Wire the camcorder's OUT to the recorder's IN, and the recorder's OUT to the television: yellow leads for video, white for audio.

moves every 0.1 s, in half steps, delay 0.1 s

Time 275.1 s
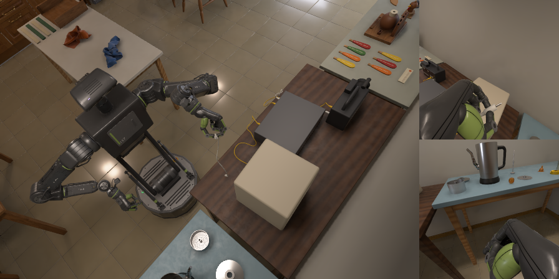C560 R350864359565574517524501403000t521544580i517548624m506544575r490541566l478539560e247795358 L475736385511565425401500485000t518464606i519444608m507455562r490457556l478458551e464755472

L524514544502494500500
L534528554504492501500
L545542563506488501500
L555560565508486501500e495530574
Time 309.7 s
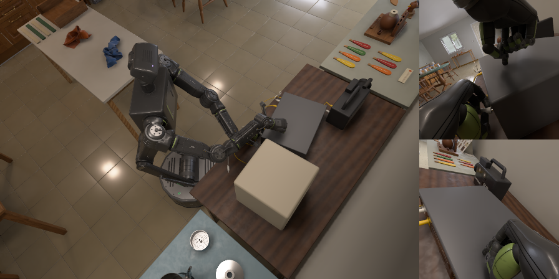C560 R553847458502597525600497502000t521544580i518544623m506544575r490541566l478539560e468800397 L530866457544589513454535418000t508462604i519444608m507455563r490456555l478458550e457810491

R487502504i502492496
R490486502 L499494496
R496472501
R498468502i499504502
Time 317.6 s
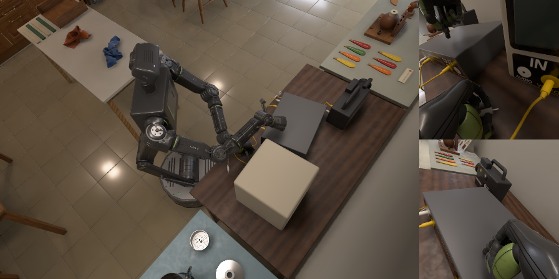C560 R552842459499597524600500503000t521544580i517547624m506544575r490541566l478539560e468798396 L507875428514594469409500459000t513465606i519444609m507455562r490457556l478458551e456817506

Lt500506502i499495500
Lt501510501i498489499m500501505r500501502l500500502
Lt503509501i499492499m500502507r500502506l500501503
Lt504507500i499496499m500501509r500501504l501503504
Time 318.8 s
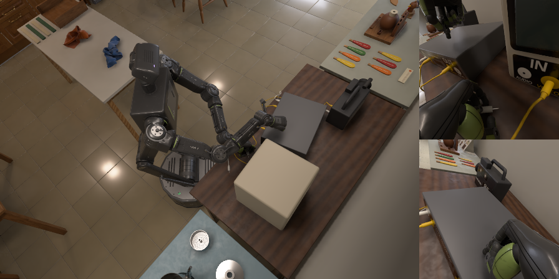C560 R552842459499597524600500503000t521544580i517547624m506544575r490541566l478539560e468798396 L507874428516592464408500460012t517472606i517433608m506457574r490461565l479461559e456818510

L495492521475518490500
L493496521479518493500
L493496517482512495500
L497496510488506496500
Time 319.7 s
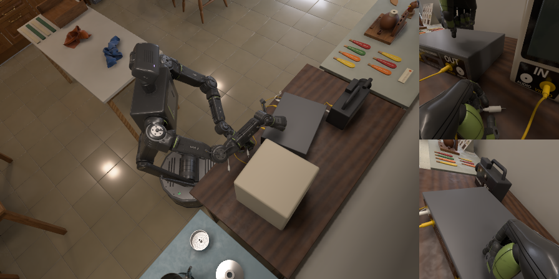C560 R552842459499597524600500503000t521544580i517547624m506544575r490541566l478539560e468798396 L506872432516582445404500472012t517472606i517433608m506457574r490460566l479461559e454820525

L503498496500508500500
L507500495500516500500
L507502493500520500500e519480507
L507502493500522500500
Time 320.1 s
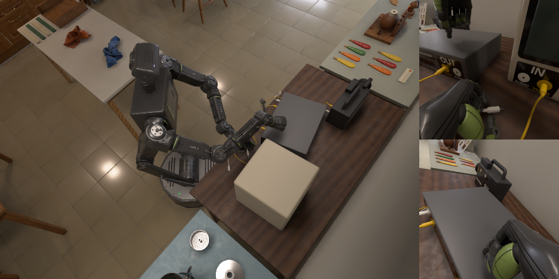C560 R552842459499597524600500503000t521544580i517547624m506544575r490541566l478539560e468798396 L507872431511582443402500481012t517472606i517433608m506457574r490460566l479461559e456818525

L505500493500522500500
L505502495500520500500
L503502496500514500500
L500502498
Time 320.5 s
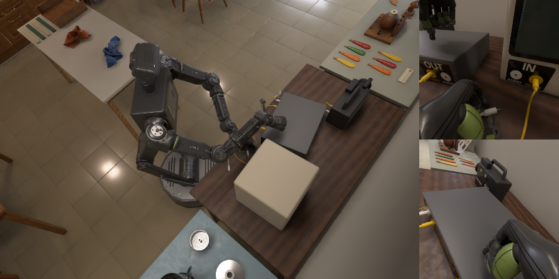C560 R552842459499597524600500503000t521544580i517547624m506544575r490541566l478539560e468798396 L508873429502582442400500496012t517472606i517433608m506457574r490460566l479461559e459815526

L500504500
L498504500
L498498500
Ll500501501
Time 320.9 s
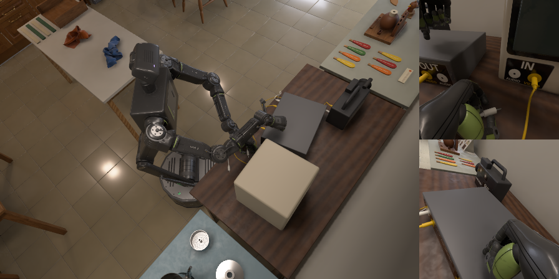C560 R552842459499597524600500503000t521544580i517547624m506544575r490541566l478539560e468798396 L508874429502582443400500497012t517472606i517433608m506457574r490460566l479461559e459815526

hold
hold
hold
hold
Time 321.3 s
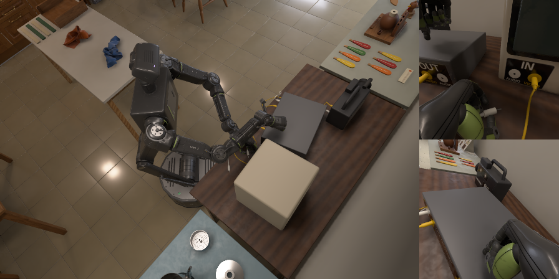C560 R552842459499597524600500503000t521544580i517547624m506544575r490541566l478539560e468798396 L508874429502582443400500497012t517472606i517433608m506457574r490460566l479462560e459815526

hold
L498498502500502500500l500499499
L498500502t500495500i500505500
L498500500
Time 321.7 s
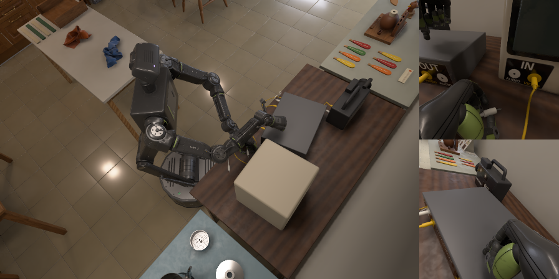C560 R552842459499597524600500503000t521544580i517547624m506544575r490541566l478539560e468798396 L508874429501582443400500498012t517472606i517433608m506457574r490460566l479461560e459815526

Li500505500
Li500505500
Li501505500
Lt500499500i501505500
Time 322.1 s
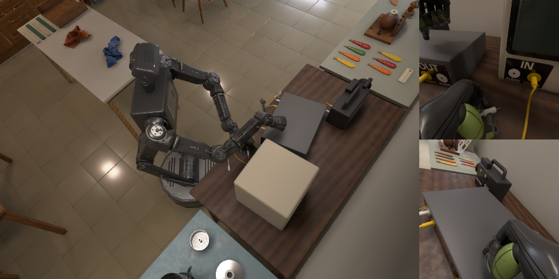C560 R552842459499597524600500503000t521544580i517547624m506544575r490541566l478539560e468798396 L508874429501582443400500498004t517467607i518440608m506457574r490460566l479461559e459815526

Lt500497500i501505500
Li500505500
Lt501495497i501506497r500500499
Lt502483490i503516489m500500497r500500497l500500498
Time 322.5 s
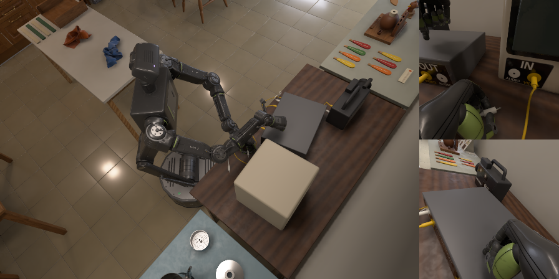C560 R552842459499597524600500503000t521544580i517547624m506544575r490541566l478539560e468798396 L508874429501582443400500498001t517466607i518444609m506457574r490460566l479461559e459815526

Lt504473481i506525479
Lt503476484i505523482m500500497r500500497l501500497
Lt504476483m500500497r500500497
Lt504473480i506525478m500500497r500500497l501499498
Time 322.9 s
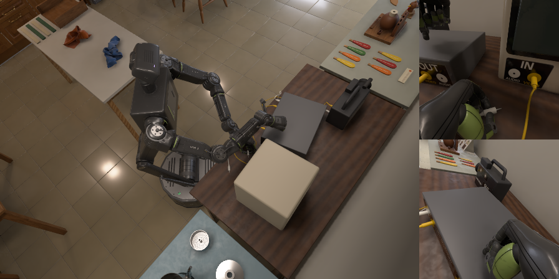C560 R552842459499597524600500503000t521544580i517547624m506544575r490541566l478539560e468798396 L508874429501582443400500498000t517465607i519444609m506456571r490460563l479460557e459815526

Lt505471478i507527476m500500497r500500497l500500498
Lt504474481i506525479m500500497r500500497l500500498
Lt504475483i506524481m500500497l500500498
Lt504473480i506526479r500500498
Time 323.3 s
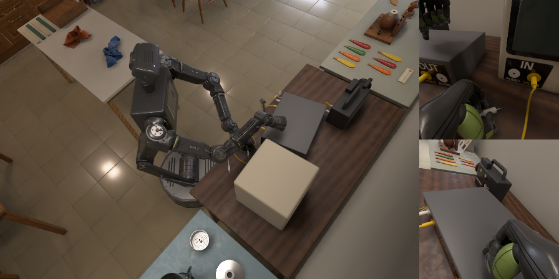C560 R552842459499597524600500503000t521544580i517547624m506544575r490541566l478539560e468798396 L508874429501582443400500498000t517465607i518443609m506456566r490460559l479460554e459815526

Lt503479486i505520485m500500501r500499500
Lt501492494i501506493m500500505r500500503l500500502
Lt500503500i499494498m500502505r500500504l500501506
Lt500507501i499492498m500500507l500501505
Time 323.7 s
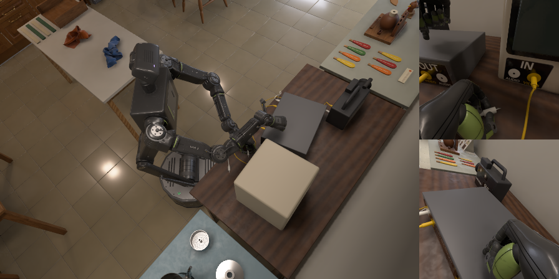C560 R552842459499597524600500503000t521544580i517547624m506544575r490541566l478539560e468798396 L508874429501582443400500498000t517465606i518442607m506457570r491460561l479460555e459815526

Lt500508502i499492500r500500502l500501504
Lt500505500i499496501r500500502l500500503
Lt500500499l500500503
Li500501500r500500502
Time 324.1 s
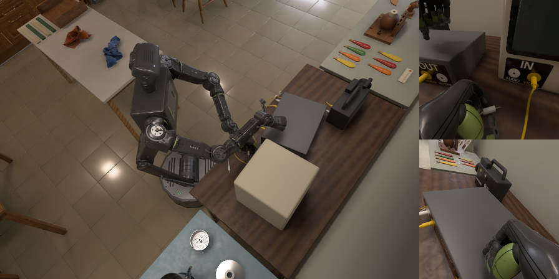C560 R552842459499597524600500503000t521544580i517547624m506544575r490541566l478539560e468798396 L508874429501582443400500498011t517472607i517435608m506457574r491460564l479461560e459815526

L498502500l500499502
L498504500t500495500i500505500r499500502l500499501
Ll500500499
Li500505500l500500499
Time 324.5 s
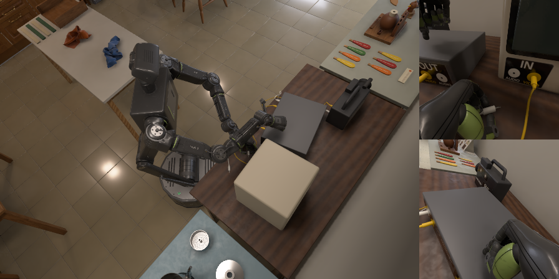C560 R552842459499597524600500503000t521544580i517547624m506544575r490541566l478539560e468798396 L508874429502582443400500498005t517467607i518438608m506457574r490460566l479461560e459815526

Li501505500
Lt500499500i501505500
Lt501498500i501505500
Lt501498498i501504498
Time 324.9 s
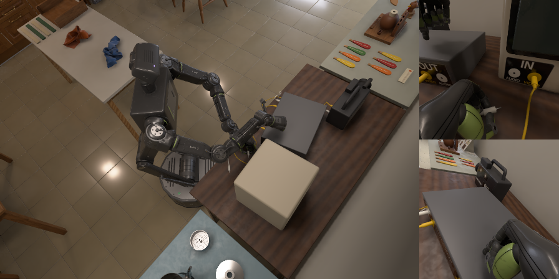C560 R552842459499597524600500503000t521544580i517547624m506544575r490541566l478539560e468798396 L508874429502582443400500498001t517466607i519443609m506457574r490460566l479461560e459815526

Lt502486492i503514491m500500498r500499498l500499498
Lt503476483i505523482m500500497r500500497
Lt504472479i507526478m500500497l501500497
Lt504472479m500500497r500500497l501500497
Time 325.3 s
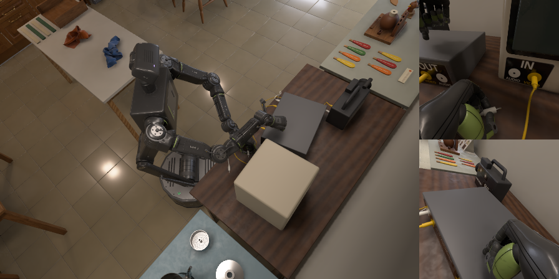C560 R552842459499597524600500503000t521544580i517547624m506544575r490541566l478539560e468798396 L508874429502582443400500498000t518465606i518443609m506457571r490460564l479460558e459815526

Lt504472479i507527477m500500497r500500497
L496502501t504472478m500500497r500500497l500500498
Lt504472478i507528476m500500497r500500497l500500498
hold
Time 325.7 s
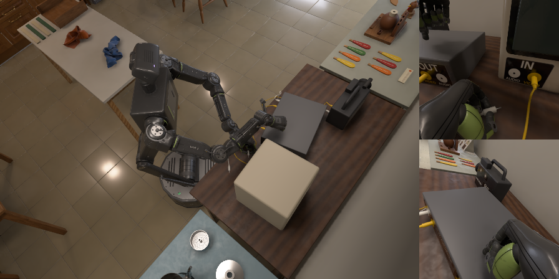C560 R552842459499597524600500503000t521544580i517547624m506544575r490541566l478539560e468798396 L508874429501582443400500498000t518464607i518443609m506457568r490460560l479460555e459815526

L498498500500500500500t504472478m500500497r500499497l500499498
hold
Li507529475m500500497l500499498
hold
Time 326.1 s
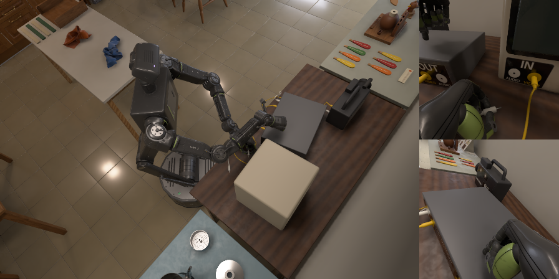C560 R552842459499597524600500503000t521544580i517547624m506544575r490541566l478539560e468798396 L508874429501582443400500498000t518464607i518443609m506456564r490459558l478459552e459815526

Lt504471478i507528476m500499498r500499499
Lt503476482i506525480m500499501r500499500
Lt501488493i502511491m500500506r500500503l501502502
Lt500503499i500496497m500502508r500501507l500501504
Lt499508501i499492498m500501506r500501507l500501504
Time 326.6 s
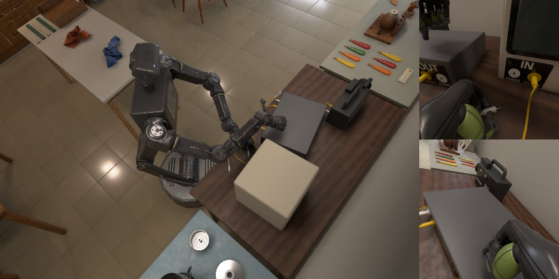C560 R552842459499597524600500503000t521544580i517547624m506544575r490541566l478539560e468798396 L508874429501582443400500498000t518464606i518442608m507457568r490460560l479460554e459815526

Lt499509502i499492500l500501504
Lt499506501m500500502
Lt500501499i500499500m500499503r500500502l500500504
Ll500500504
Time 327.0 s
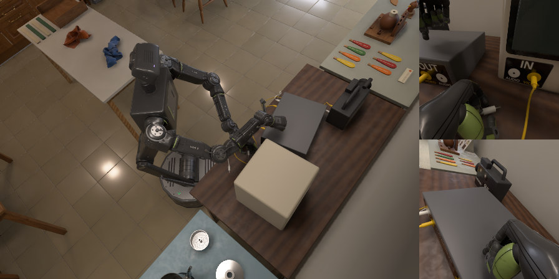C560 R552842459499597524600500503000t521544580i517547624m506544575r490541566l478539560e468798396 L508874429501582443400500498011t517472607i517434608m507457572r490460565l479461558e459815526

L498500502508500501500i500501500l500500505
L498500502518500501500l500499504
L498502502516500500500
L498504500l501500500
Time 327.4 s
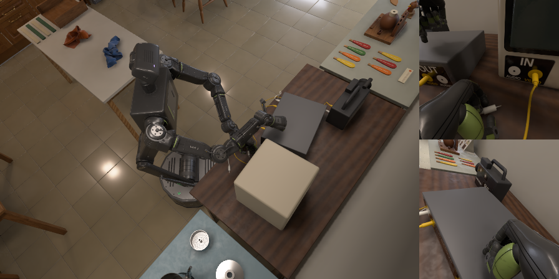C560 R552842459499597524600500503000t521544580i517547624m506544575r490541566l478539560e468798396 L508875429501587451400500498011t517471606i517435608m507456574r490460566l479461563e460813523

Ll500500499
L498500502500500500500m499500501l500500498
Lt500495500i500505500l500500497
Lm500500501l500500498
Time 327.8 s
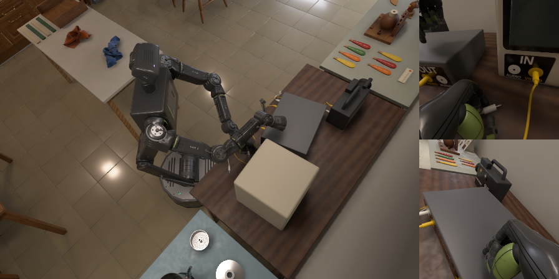C560 R552842459499597524600500503000t521544580i517547624m506544575r490541566l478539560e468798396 L508875429501588452400500498009t517470606i518436608m506456574r490460566l479461561e461813523

Li501505500
L496500499i501505500
Lt500499500i501505500
Lt500498500i499500500
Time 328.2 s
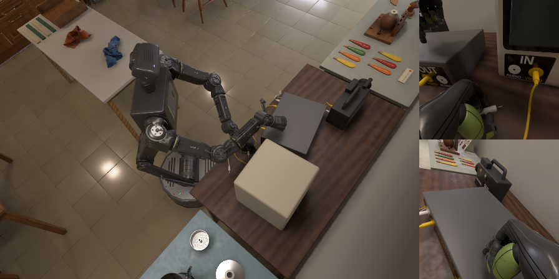C560 R552842459499597524600500503000t521544580i517547624m506544575r490541566l478539560e468798396 L508875429501588452400500498002t518466606i519442608m506456574r490460566l479461560e460813523

Lt501495497i501507496m500500499r500500499l500500499
Lt502483490i503517489m500500497r500500497l500500497
L498500500t503476483i505524482l501500497
Lt502479487i504520486m500500497r500500497
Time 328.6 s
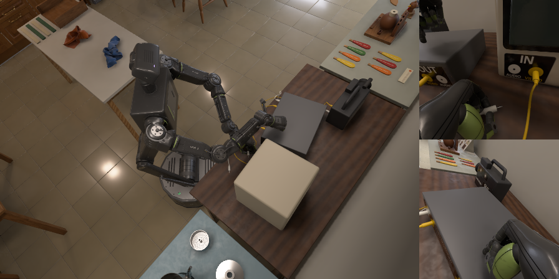C560 R552842459499597524600500503000t521544580i517547624m506544575r490541566l478539560e468798396 L508875429501588452400500498000t518465605i519443607m506456572r490460564l479461557e460813523

Lt502482489i503518488m500500497r500500497l501499498
Lt502480487i504520486m500500497r500500497l501500498
Lt503477484i505523483m500500497r500500497l500500498
Lt504475482i506525481m500500497r500500497l500500498
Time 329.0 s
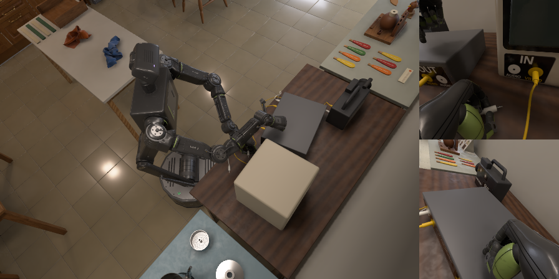C560 R552842459499597524600500503000t521544580i517547624m506544575r490541566l478539560e468798396 L508875429501587452400500498000t518464606i519443607m506456568r491460561l479460555e460813523

Lt504473480i506526479m500500497l500500498
L498496502m500500497r500499498l500499498
L498482502m500500497l500499498
L500466502500498498500t504476482i506525481m500499498r499499498
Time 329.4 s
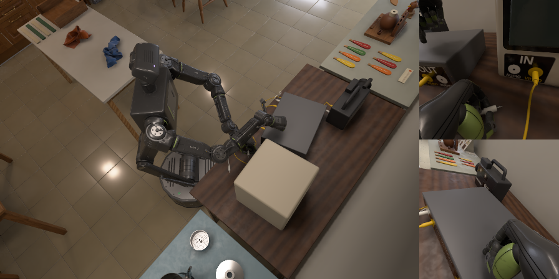C560 R552842459499597524600500503000t521544580i517547624m506544575r490541566l478539560e468798396 L508874429501587452400500498000t518464606i518443608m507456564r491460558l479459552e461813523

L501454510501490496500t503479486i505522485m500499498r499499498l500499498e511486510
L501456520503480494500t502483489i504518488m500499497r500499497
L503474535505468491500t501486491i503515490r500499498
L507488548506456487500t502484489i504517488m500499499r500498499l500499499
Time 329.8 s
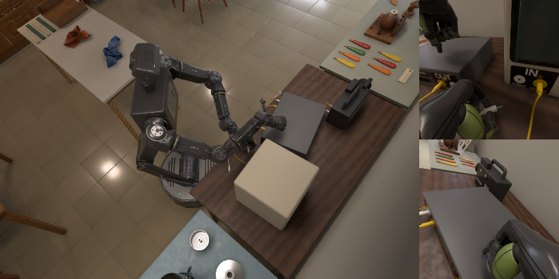C560 R552842459499597524600500503000t521544580i517547624m506544575r490541566l478539560e468798396 L509866434512588455402505483000t518464606i519443608m507455561r490458555l478458550e461812525

L508494554508450485500t502481487i504520486m500500501l500499500e482522485
L510494552511448483500t503478485i505522484e486518474
L513496550513446484500t504476483i506524482l500500501e487518464
L515500551514446486500t504473480i506526479e490516456
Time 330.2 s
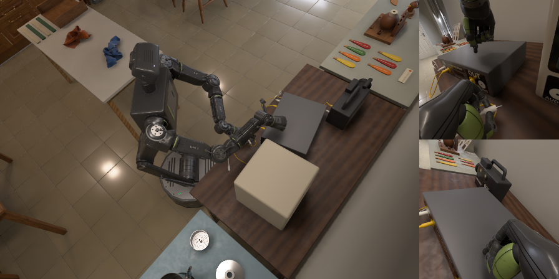C560 R552842459499597524600500503000t521544580i517547624m506544575r490541566l478539560e468798396 L513865446537588471417518447000t518464606i518444608m507455562r490457555l478458550e457817521

L519500547516448488500i507526478r500500501e494508448
L522502544516450490500e494504443
L521502535513456492500t503476482i506524480e494500443
L520502529513464496500t503478485i506522483r499499499
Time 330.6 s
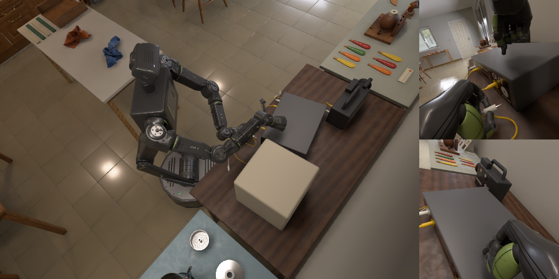C560 R552842459499597524600500503000t521544580i517547624m506544575r490541566l478539560e468798396 L518866457550587497443530424000t518464606i519444608m507455562r490457556l478458551e456818510

L523502520509478497500t502481487i504520486
L523504511505488497500t502484490i504516489m500499499l500500499
L511502508t501488493i503514492
L502498502m500500501
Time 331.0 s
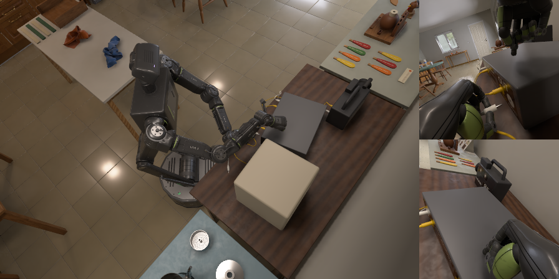C560 R552842459499597524600500503000t521544580i517547624m506544575r490541566l478539560e468798396 L522867460551586507453535419000t518464606i518444608m506454561r489456555l477458550e456817504

Ll501500500
hold
hold
hold
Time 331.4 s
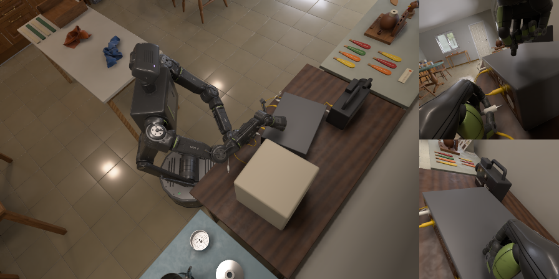C560 R552842459499597524600500503000t521544580i517547624m506544575r490541566l478539560e468798396 L523867460551586507453535419000t518465606i519444608m506455563r489456555l478458550e456817504

hold
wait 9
L507496497
L513496494500498500500
L513494492
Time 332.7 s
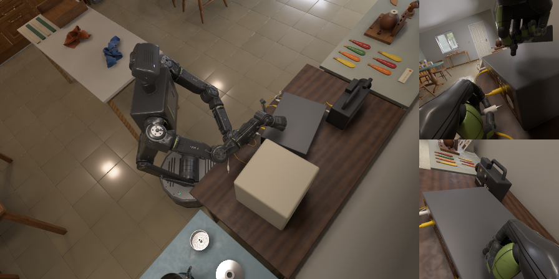C560 R552842459499597524600500503000t521544580i517547624m506544575r490541566l478539560e468798396 L524867460551586507453535419000t518465606i519444608m506455563r489456555l478458550e456816502

L511494494
L505496497
L500498500
hold
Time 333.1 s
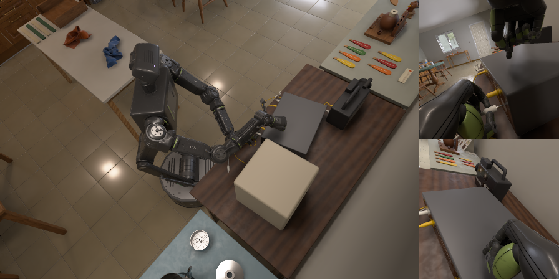C560 R552842459499597524600500503000t521544580i517547624m506544575r490541566l478539560e468798396 L526866458551586507453535419000t518465606i519444608m506455563r489456555l478458550e456815500

hold
hold
L500496500500498500500
L502496498
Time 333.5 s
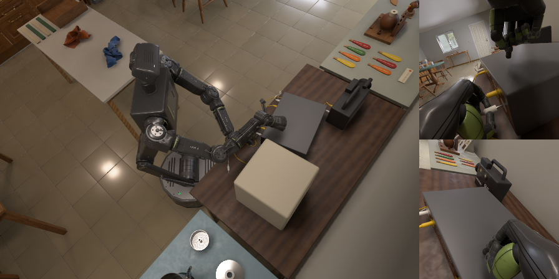C560 R552842459499597524600500503000t521544580i517547624m506544575r490541566l478539560e468798396 L526866458551586507453535419000t518465606i519444608m506455563r489456555l478458550e456815500

L503498496
L502498498
L504496499
L504496499
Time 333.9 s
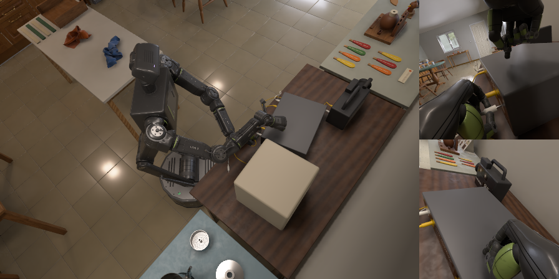C560 R552842459499597524600500503000t521544580i517547624m506544575r490541566l478539560e468798396 L527866458551586508454535418000t518465606i519444608m506455563r489456555l478458550e456814498

Lt501485491i503515490r500500501l500501501
Lt502482489i504517488
Lt503480487i505519486
Lt504477485i505522483
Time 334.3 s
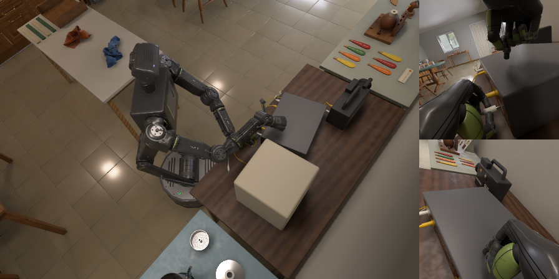C560 R552842459499597524600500503000t521544580i517547624m506544575r490541566l478539560e468798396 L527866458551586508454535418000t517464606i519444608m506455563r490456556l478458551e456814498

L502498498500498500500t504474481i506525479
L509496493498494502500t505473480i507525478
L516494488493492503500
L522494485491492503500
